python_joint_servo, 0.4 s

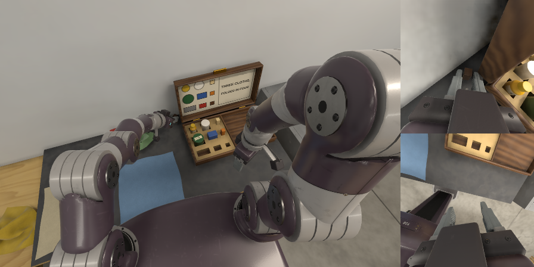R joints 12 -11 16 148 -1 26 -41, 232 -226 256, 1 -1 -100, 50 -87 1, 61. L joints -13 55 65 16 90 23 -113, 625 -32 47, 52 -52 -68, -71 -71 -1, 26. Torso joints 831. Base. Head -14 57. Camera 10 -18 834, 52 -13 -84, -25 -97 0
right.servo_j([0.204, -0.188, 0.280, 2.582, -0.010, 0.458, -0.717])
right.gripper.move(0.061)
left.servo_j([-0.230, 0.968, 1.140, 0.282, 1.564, 0.396, -1.965])
left.gripper.move(0.026)
torso.move(0.831)
base.move(0.000, 0.000, 0.000)
head.move(-0.250, 1.000)

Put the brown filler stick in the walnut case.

right.servo_j([0.205, -0.187, 0.280, 2.581, -0.010, 0.459, -0.718])
left.servo_j([-0.237, 1.000, 1.104, 0.278, 1.556, 0.389, -1.951])
